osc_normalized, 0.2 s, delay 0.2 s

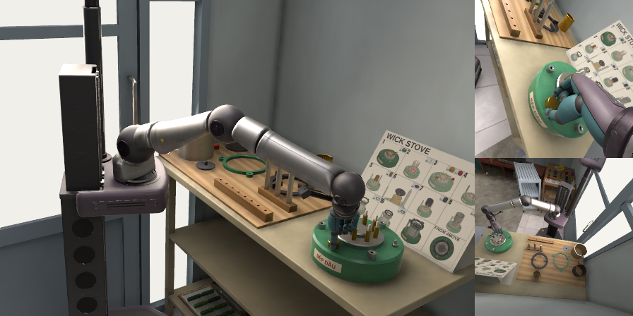R 556 -374 87, 0 0 -100, 45 89 0, 15, tips 15 26 125, 15 66 126, 6 44 74, -10 40 66, -22 38 59. Base. Camera 6 -1458 776, 23 90 -37, 97 -22 6

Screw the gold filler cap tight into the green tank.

[0.004, -0.003, -0.001, 0.002, 0.003, -0.546, 1.00, 0.005, 0.033, -0.009, 0.003, -0.024, -0.009, 0.000, 0.001, -0.008, 0.000, -0.001, -0.008, 0.001, 0.001, -0.008, 0.000, 0.000, 0.000]
